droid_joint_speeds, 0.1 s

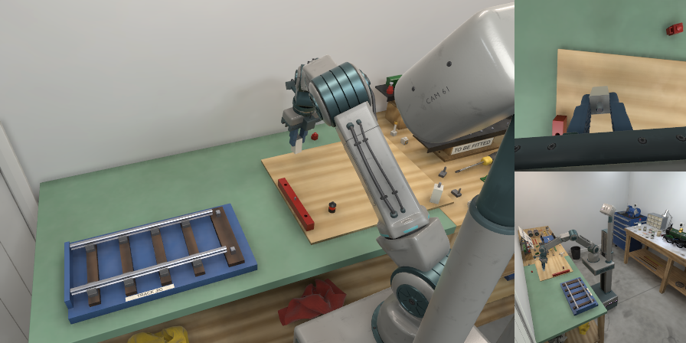R joints -16 42 -35 83 32 54 -34, 678 -54 108, 18 2 -98, 12 -99 0, 23. Torso joints 508. Camera -251 472 846, 72 -30 -63, -40 -92 -1

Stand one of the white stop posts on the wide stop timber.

[-0.49, -0.26, -0.07, 0.37, -0.13, -0.13, 0.48, 1.00, 0.000]
